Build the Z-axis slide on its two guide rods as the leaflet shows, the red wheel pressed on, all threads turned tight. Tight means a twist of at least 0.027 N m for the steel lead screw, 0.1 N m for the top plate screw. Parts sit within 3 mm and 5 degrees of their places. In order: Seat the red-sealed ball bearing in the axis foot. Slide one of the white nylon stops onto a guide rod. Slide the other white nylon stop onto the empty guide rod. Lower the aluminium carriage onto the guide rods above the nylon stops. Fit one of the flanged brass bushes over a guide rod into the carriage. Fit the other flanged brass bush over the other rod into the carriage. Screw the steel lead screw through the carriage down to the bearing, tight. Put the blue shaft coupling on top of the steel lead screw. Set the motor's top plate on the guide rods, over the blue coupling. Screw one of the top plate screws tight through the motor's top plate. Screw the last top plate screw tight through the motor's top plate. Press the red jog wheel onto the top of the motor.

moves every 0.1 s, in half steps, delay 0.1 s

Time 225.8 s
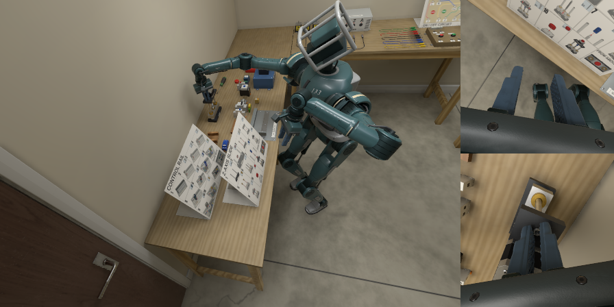C550 R430730555501600504409503459009e498688581 L529693416469595495483500599035e601660372

R498502501501544502500
R498502501501584504500
R498502501501604504500
R500502500502608506500
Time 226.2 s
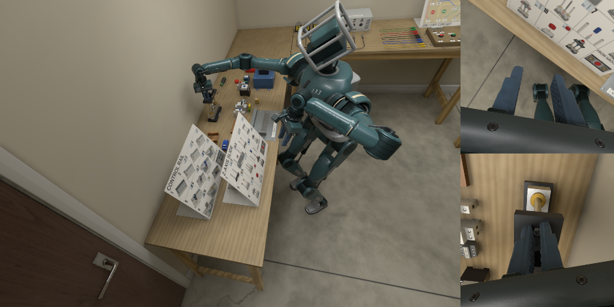C550 R430730555501600503401501510009e498689581 L529693416469595495483500599035e601660372

R500502500504608505500e503498503
R500502500501608504500
R500502500501608504500
R500502500501608504500
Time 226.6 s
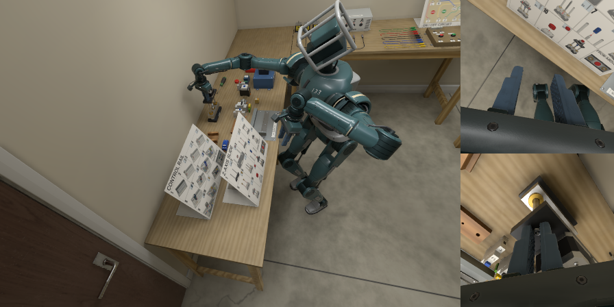C550 R430730556501600503439498579009e498688581 L529693416469595495483500599035e601659372

R500502500503608503500
R500502500503606503500
R502502499501606504500
R501502498502608506500
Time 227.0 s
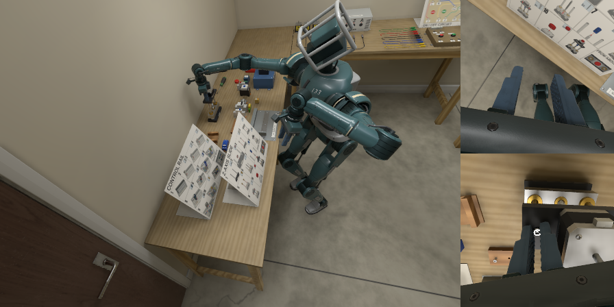C550 R429730556501600503514496599009e498689581 L529693416469595495483500599035e601659372

R501502498501608504500
R501502498501608504500
R501502498501606504500
R501502498501606504500
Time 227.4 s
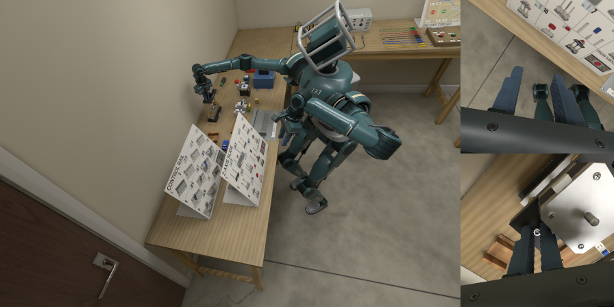C550 R430730556500600504581497559009e498690581 L529693416469595495483500599035e601659372

R499502498499608504500
R499502498499608504500
R499502498501608504500e502498499
R499502498501608504500
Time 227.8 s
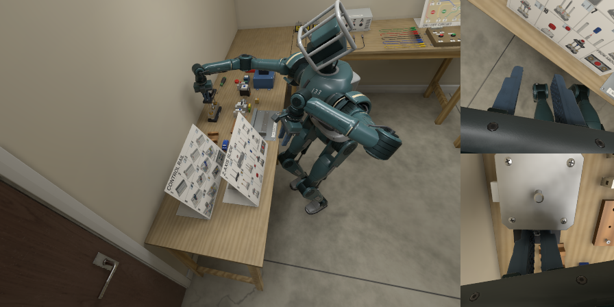C550 R430730556501600504598500482009e498690581 L529693416469595495483500599035e601659372

R499502498501608504500
R499502498501600504510
R499502498501562504508
R499500498501522502500
